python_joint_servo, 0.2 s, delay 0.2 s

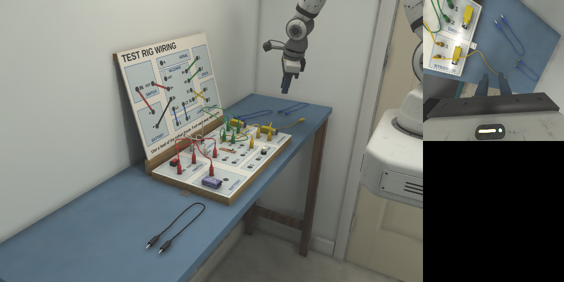R joints 26 31 121 -29 12 -27, 507 -246 986, 22 -22 -95, 44 -85 30, 22. Torso joints 613. Base. Camera 91 908 1346, 48 -77 -43, -85 -53 0
arm.servo_j([0.458, 0.537, 2.117, -0.505, 0.210, -0.466])
arm.gripper.move(0.022)
torso.move(0.613)
base.move(0.000, 0.000, 0.000)

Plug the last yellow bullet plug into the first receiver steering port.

arm.servo_j([0.457, 0.597, 2.035, -0.734, 0.351, -0.538])
